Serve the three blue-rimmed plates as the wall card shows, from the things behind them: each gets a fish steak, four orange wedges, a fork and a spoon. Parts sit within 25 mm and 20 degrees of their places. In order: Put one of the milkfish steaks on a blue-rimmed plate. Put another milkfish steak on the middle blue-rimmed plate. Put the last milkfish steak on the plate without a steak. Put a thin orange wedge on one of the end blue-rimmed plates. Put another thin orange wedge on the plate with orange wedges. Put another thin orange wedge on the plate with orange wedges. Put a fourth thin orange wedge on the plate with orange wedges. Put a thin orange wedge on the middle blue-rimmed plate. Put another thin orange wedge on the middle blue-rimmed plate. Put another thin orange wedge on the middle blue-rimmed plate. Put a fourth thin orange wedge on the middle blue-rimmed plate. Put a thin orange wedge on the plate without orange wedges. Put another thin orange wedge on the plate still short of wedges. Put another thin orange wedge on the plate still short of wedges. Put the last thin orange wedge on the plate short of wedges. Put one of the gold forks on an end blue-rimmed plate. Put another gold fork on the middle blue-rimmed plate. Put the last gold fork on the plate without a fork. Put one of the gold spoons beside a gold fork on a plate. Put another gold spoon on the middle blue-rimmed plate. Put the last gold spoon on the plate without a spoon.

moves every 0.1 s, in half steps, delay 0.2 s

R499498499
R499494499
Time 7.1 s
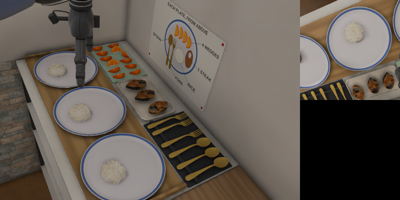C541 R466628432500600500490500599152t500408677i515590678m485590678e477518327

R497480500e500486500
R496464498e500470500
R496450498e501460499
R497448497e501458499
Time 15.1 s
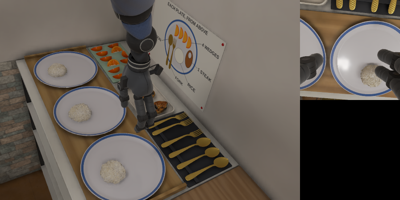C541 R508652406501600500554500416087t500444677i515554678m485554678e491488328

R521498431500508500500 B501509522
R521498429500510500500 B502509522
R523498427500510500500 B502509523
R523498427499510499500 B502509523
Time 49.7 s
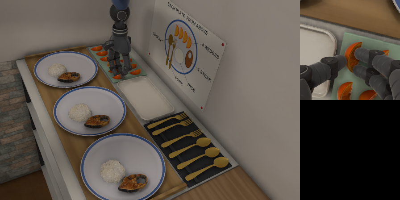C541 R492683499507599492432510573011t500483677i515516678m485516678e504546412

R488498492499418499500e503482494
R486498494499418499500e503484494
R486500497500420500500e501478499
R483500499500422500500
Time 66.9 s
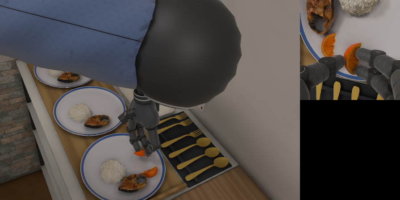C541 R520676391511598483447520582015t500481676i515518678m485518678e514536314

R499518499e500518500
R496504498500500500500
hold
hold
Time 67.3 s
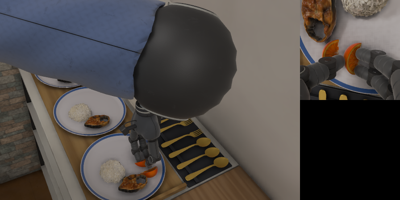C541 R521683388511598482450521584015t500481676i515518678m485518678e514540313

Rt500502500m500497499
R497496500t500501500i500499500m500499500
Rt500499500i500501500m500501500
Rt500498499i500503500m500502500
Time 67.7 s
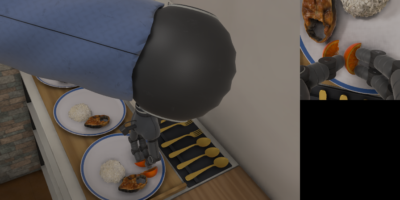C541 R521682388510598482450521584016t500480676i515518678m485518678e513540313

Rt500497500i500504500m500504500
Rt500497500
R497496500t500497500i500503500m500503500
R497492500
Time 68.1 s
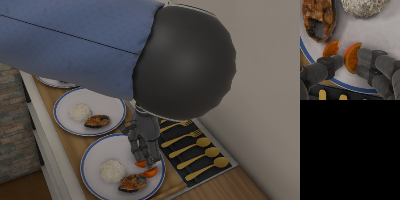C541 R521682388510598482450521584021t500478676i515521678m485521678e513540313

R496476504500498500500
R492458512500492500500m500501500
R483450543500470500500t500499500
R473454577500448500500
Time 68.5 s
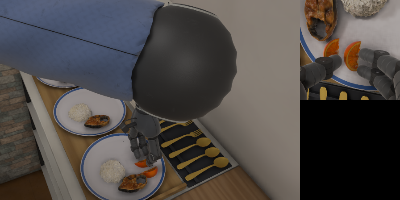C541 R521679388511598482449521583025t500475676i515523678m485523678e513539312

R463468605500432500500e517484577
R461484620500422500500
R458494626500418500500
R457496624500416500500
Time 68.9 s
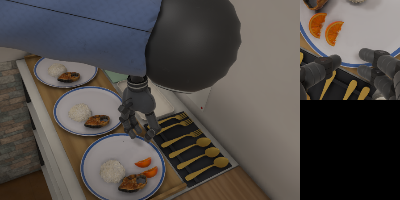C541 R515671407517598488419520555027t500474676i515523678m485524678e516536321

R457496624500416500500e508496591
R457498624501416501500e505496585
R458496626501416501500e501498581
R458496626503416500500e498496578
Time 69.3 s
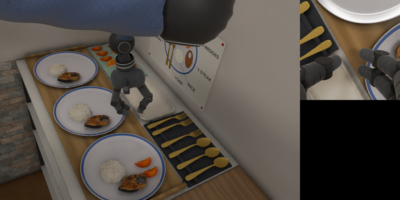C541 R507671435520598500402520496027t500474676i515524678m485524678e518535344

R461498626503416500500e496500575
R461496626501416501500e493498575
R460498624501416501500e488498582
R461496626503416503500e485496587
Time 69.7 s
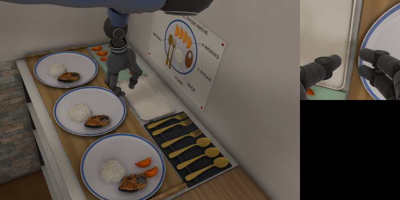C541 R499671463516598511424520438027t500474676i515524678m485524678e518533363

R463498625501416501500e481500588
R462492627503416500500e475492597
R461498623501418501500
R464500620501422501500
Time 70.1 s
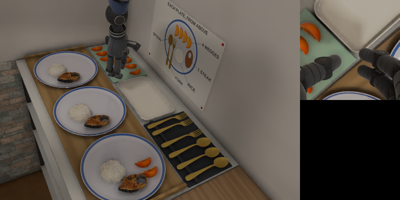C541 R490671491505598518476519405027t500474676i515524678m485524678e514532384

R467506609501428501500
R469514594503438500500
R479524560503458500500
R489528529501478499500e480520540
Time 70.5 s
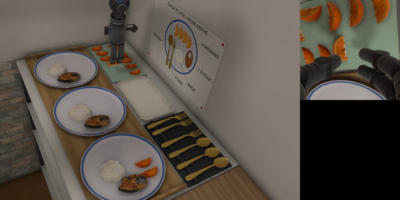C541 R483673517494598517532518407027t500474676i515524678m485524678e506531408

R497518508e488514522
hold
hold
hold
